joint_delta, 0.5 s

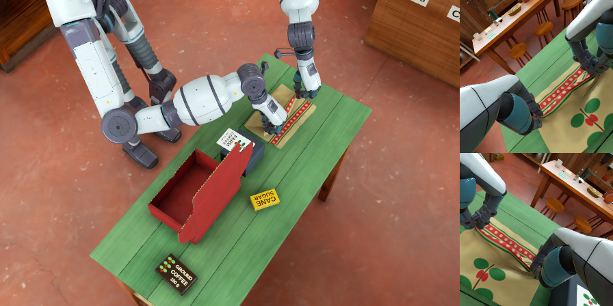R joints 62 25 -53 98 31 -89 51, 714 -24 61, -21 3 -98, 98 2 -21, 0, tips 21 55 150, 30 65 154, 5 68 154. L joints 96 45 -97 97 61 -56 47, 735 163 60, -22 3 -97, -94 25 22, 0, tips 20 -48 153, 31 -65 155, 7 -64 154. Torso joints 507. Base. Camera 1159 -896 1565, -28 40 -87, 81 58 0

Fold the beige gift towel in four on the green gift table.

R540460514353594497431500t504521491i499482492m501491496 L502416500336648453371500t505466486i498523490m500510494 B500500500
